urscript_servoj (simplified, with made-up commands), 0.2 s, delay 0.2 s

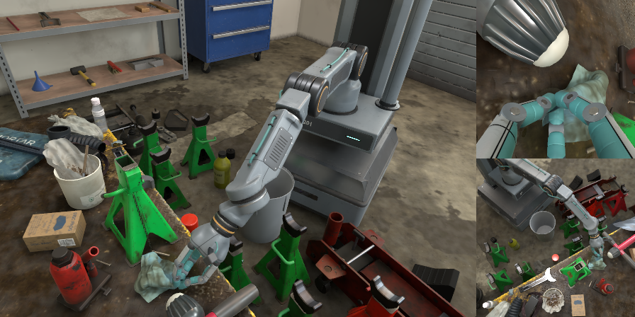R joints -3 81 40 -51 27 124, 906 -30 308, 66 -25 -71, -13 -97 22, 0, tips 0 -6 148, 7 2 149, -8 5 149. Torso joints 21. Camera 1205 296 980, -68 -43 -60, -56 83 4
servoj([-0.0473, 1.4055, 0.6962, -0.8947, 0.4747, 2.1653])
rq_move(255)
set_thumb([0.000, -0.006, 0.148])
set_index([0.007, 0.002, 0.149])
set_middle([-0.008, 0.005, 0.149])
set_torso([0.021])

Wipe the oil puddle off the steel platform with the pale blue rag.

servoj([-0.0340, 1.2840, 0.9322, -0.8661, 0.4231, 2.1827])
rq_move(253)
set_thumb([0.000, 0.005, 0.142])
set_index([-0.008, -0.005, 0.140])
set_middle([0.009, -0.005, 0.139])
